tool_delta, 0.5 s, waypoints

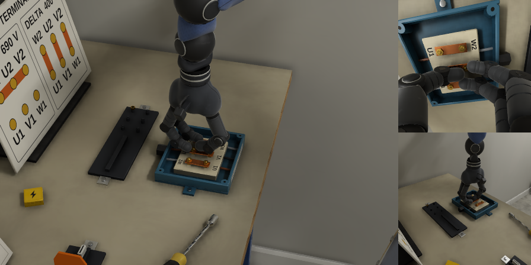R 8 886 1117, 2 100 3, -89 0 46, 0, tips 0 -12 160, 15 13 162, -15 1 156. Base. Camera 1718, 1 60 80, 100 -2 0

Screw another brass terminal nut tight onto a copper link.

R489538487499504437511t500492500i500508500m500512502 B500501500
